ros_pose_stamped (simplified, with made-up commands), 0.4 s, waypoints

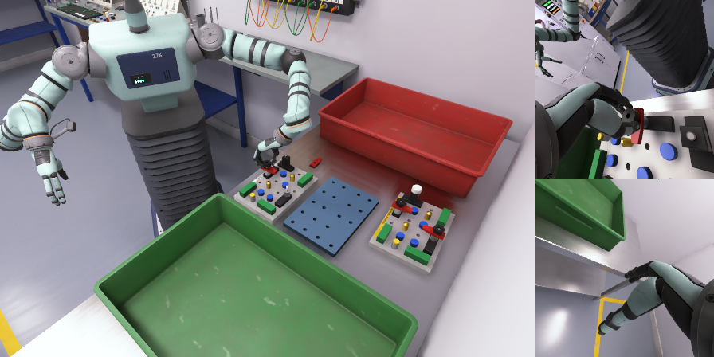R 508 -292 192, 0 0 -100, 100 0 0, 81, tips 13 -10 103, 18 89 104, 3 90 105. L 475 300 80, 0 -1 -100, 36 93 0, 22, tips 14 -22 104, 21 -57 105, 5 -56 105. Base. Camera 1290 36 783, -71 23 -67, 33 94 -3
right_pose: {position: {x: 0.5083, y: -0.2917, z: 0.1925}, orientation: {x: -0.708, y: -0.706, z: -0.002, w: 0.002}}
right_gripper: {position: 0.0806}
right_thumb: {thumb_x: 0.0127, thumb_y: -0.0104, thumb_z: 0.1033}
right_index: {index_x: 0.0178, index_y: 0.0890, index_z: 0.1043}
right_middle: {middle_x: 0.0034, middle_y: 0.0896, middle_z: 0.1053}
left_pose: {position: {x: 0.4747, y: 0.2997, z: 0.0795}, orientation: {x: 0.184, y: 0.983, z: -0.002, w: 0.003}}
left_gripper: {position: 0.0220}
left_thumb: {thumb_x: 0.0142, thumb_y: -0.0221, thumb_z: 0.1043}
left_index: {index_x: 0.0210, index_y: -0.0571, index_z: 0.1052}
left_middle: {middle_x: 0.0055, middle_y: -0.0563, middle_z: 0.1052}
base: {forward: 0.0000, left: 0.0000, turn_left: 0.000}

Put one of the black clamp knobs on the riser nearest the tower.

right_pose: {position: {x: 0.5085, y: -0.2914, z: 0.1924}, orientation: {x: -0.707, y: -0.707, z: 0.001, w: 0.000}}
right_thumb: {thumb_x: 0.0126, thumb_y: -0.0103, thumb_z: 0.1033}
left_pose: {position: {x: 0.4750, y: 0.3000, z: 0.0789}, orientation: {x: -0.041, y: 0.999, z: -0.002, w: 0.001}}
left_gripper: {position: 0.0314}
left_thumb: {thumb_x: 0.0130, thumb_y: -0.0160, thumb_z: 0.1042}
left_index: {index_x: 0.0209, index_y: -0.0623, index_z: 0.1052}
left_middle: {middle_x: 0.0059, middle_y: -0.0625, middle_z: 0.1052}
base: {forward: 0.0001, left: -0.0005, turn_left: 0.000}
